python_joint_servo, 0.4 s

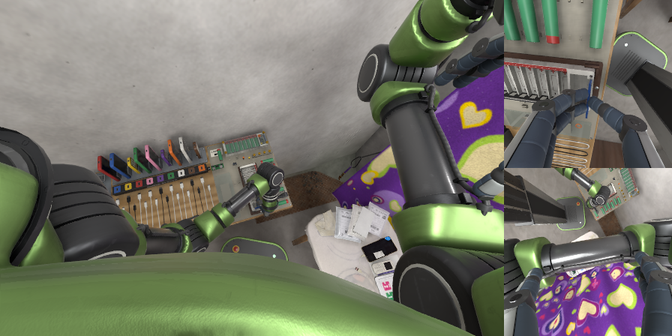R joints -3 76 130 -2 114 2, 271 -207 1622, 0 0 -100, 100 0 0, 126, tips 0 -75 146, 12 74 147, -12 74 147. L joints -38 -1 87 28 -108 70, 317 6 911, 2 19 -98, -90 -42 -10, 0, tips 0 8 145, 12 -7 146, -12 -7 146. Torso joints 832. Base. Head 10 66. Camera 93 10 1814, 40 7 -91, 17 -99 0
right.servo_j([-0.056, 1.331, 2.261, -0.039, 1.994, 0.027])
right.gripper.move(0.126)
right.move_thumb(0.000, -0.075, 0.146)
right.move_index(0.012, 0.074, 0.147)
right.move_middle(-0.012, 0.074, 0.147)
left.servo_j([-0.658, -0.016, 1.521, 0.484, -1.889, 1.221])
left.gripper.move(0.000)
left.move_thumb(0.000, 0.008, 0.145)
left.move_index(0.012, -0.007, 0.146)
left.move_middle(-0.012, -0.007, 0.146)
torso.move(0.832)
base.move(0.000, 0.000, 0.000)
head.move(0.170, 1.149)

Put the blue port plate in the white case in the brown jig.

left.servo_j([-0.657, -0.019, 1.518, 0.479, -1.875, 1.224])
left.move_thumb(0.000, 0.001, 0.142)
left.move_index(0.012, -0.002, 0.144)
left.move_middle(-0.012, -0.002, 0.144)
head.move(0.168, 1.147)
